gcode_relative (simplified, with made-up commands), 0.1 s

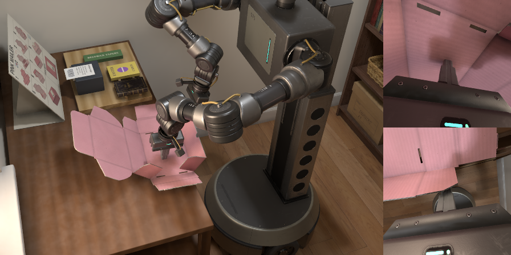R 366 -51 805, 29 -1 -96, -3 -100 0, 0. L 530 124 796, 7 -19 -98, 100 -2 7, 0. Base. Camera 871 1309 2096, -26 -68 -69, -94 34 2

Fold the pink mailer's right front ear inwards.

T1 G91 G1 X11.6 Y-3.1 Z2.2 A0.1 B-0.2 C-0.9 S0.3
T2 G91 G1 X0.0 Y0.0 Z0.0 A0.0 B0.0 C0.0 S0.2
